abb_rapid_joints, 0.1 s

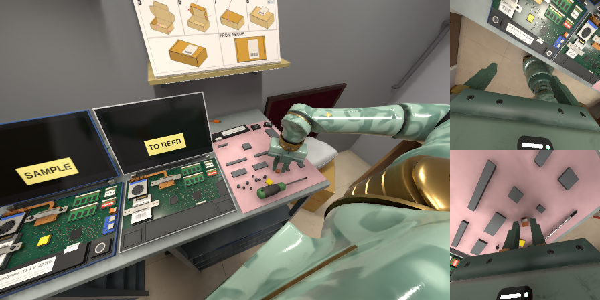R joints 109 97 -117 133 -131 94 -118, 306 -408 32, 0 0 -100, -80 -60 0, 22. L joints 136 61 -102 117 158 -124 100, 401 284 272, 0 0 -100, 0 -100 0, 110. Torso joints 291. Base. Head -36 46. Camera 150 -47 478, 56 -41 -72, -59 -81 0
T_ROB_R: MoveAbsJ [108.7,97.5,-116.8,132.9,-131.0,93.7,-118.1], vmax, fine, tool0;
T_ROB_R: g_MoveTo 22.3;
T_ROB_L: MoveAbsJ [135.5,61.5,-102.1,117.1,157.9,-124.4,99.5], vmax, fine, tool0;
T_ROB_L: g_MoveTo 110.0;
Set_torso [291.5];
Set_base [0.0,0.0,0.0];
Set_head [-35.9,46.0];

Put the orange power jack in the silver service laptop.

T_ROB_R: MoveAbsJ [108.0,97.0,-117.5,132.5,-131.2,92.0,-117.2], vmax, fine, tool0;
Set_head [-35.8,46.0];
